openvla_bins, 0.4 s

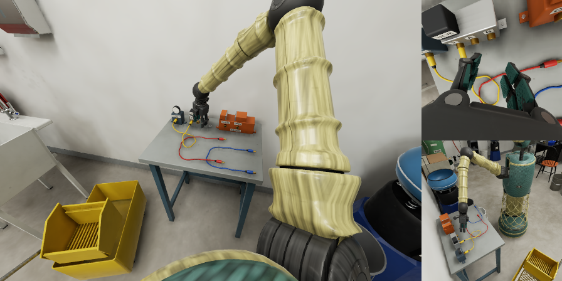R -64 -120 974, -7 56 83, 71 61 -35, 52. Base. Head -40 39. Camera 628, 0 -78 -63

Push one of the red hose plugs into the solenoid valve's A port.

160 141 116 133 157 176 120 128 128 128 128 128
